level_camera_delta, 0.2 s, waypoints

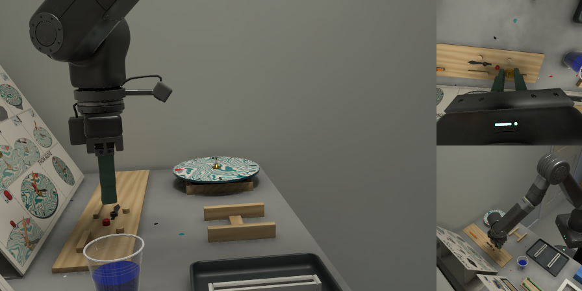R -167 202 584, -1 100 0, 28 0 -96, 20. Camera 275, -1 23 97, 100 3 0

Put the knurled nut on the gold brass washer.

R526485543501467499490
